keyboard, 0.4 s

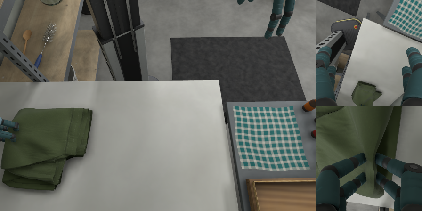R -510 677 194, 16 99 1, -99 16 0, 6, tips 19 -10 128, 19 12 127, -19 14 130, -19 -9 128. L 270 394 441, -9 100 -3, 37 0 -93, 112, tips 18 66 131, 19 -67 131, -19 -66 131, -19 66 131. Base. Camera 790, 0 91 41, 100 0 0

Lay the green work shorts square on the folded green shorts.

R> a1 f3 w1 x6
